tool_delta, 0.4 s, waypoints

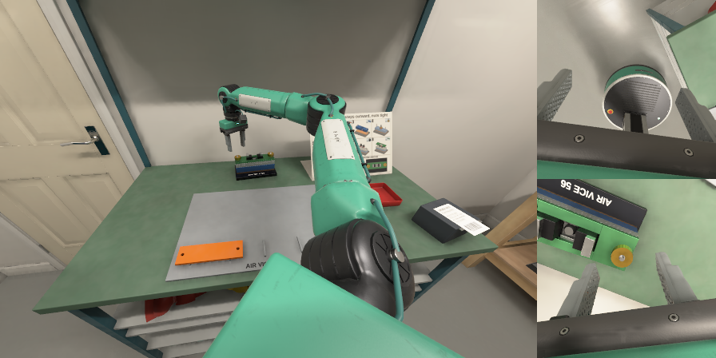R -141 349 731, 1 100 0, -72 1 -70, 60. L -632 183 63, 0 100 0, 53 0 85, 110. Base. Head -58 36. Camera 509, 0 59 81, 100 0 0

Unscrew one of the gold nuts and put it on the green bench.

R494496504500500500485 L500500500500500500500 B500500500 E499500
